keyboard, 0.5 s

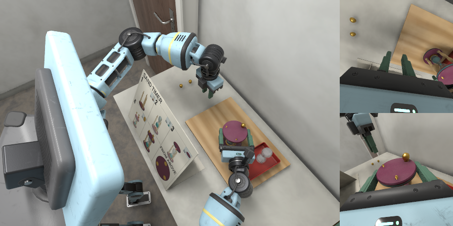R 183 753 329, 8 14 99, 100 1 -8, 95. L 93 731 511, 0 100 0, 57 0 -82, 29. Base. Camera 886, -9 86 50, 100 10 0

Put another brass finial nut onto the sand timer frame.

R> x11 L> a68 f35 w91 e6 z3
